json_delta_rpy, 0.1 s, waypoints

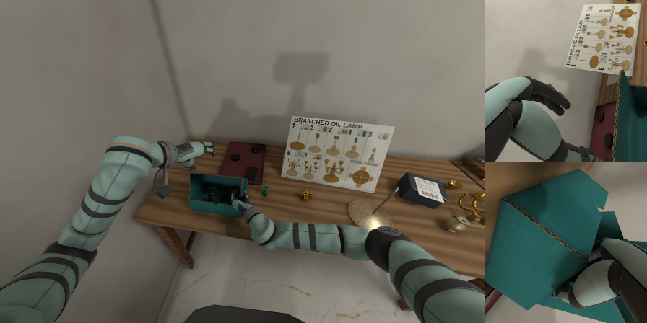R 527 50 87, 98 -7 -19, 7 100 4, 0, tips 12 35 104, 21 45 105, 4 47 103. L 479 165 291, 51 -2 -86, -59 72 -37, 55, tips 12 -6 104, 17 -73 105, 4 -73 105. Base. Head 5 37. Camera 127 9 612, 74 7 -67, 9 -100 -1

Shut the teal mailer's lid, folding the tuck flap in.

{"right": {"position": {"x": -0.1, "y": 0.2, "z": -0.6}, "rotation": {"roll": -0.3, "pitch": 0.3, "yaw": 0.0}, "thumb": {"thumb_x": 4.6, "thumb_y": 19.1, "thumb_z": -9.1}, "index": {"index_x": -3.4, "index_y": -12.3, "index_z": -5.6}, "middle": {"middle_x": 0.1, "middle_y": -2.3, "middle_z": -1.3}}, "left": {"position": {"x": 41.7, "y": -16.2, "z": 0.0}, "rotation": {"roll": -2.7, "pitch": 1.8, "yaw": 4.1}, "grip": 0.67, "thumb": {"thumb_x": 0.4, "thumb_y": 0.1, "thumb_z": 0.0}, "index": {"index_x": 0.0, "index_y": 0.4, "index_z": 0.3}, "middle": {"middle_x": 0.0, "middle_y": 0.9, "middle_z": -0.1}}, "head": {"pan": 0.1, "tilt": 0.0}}
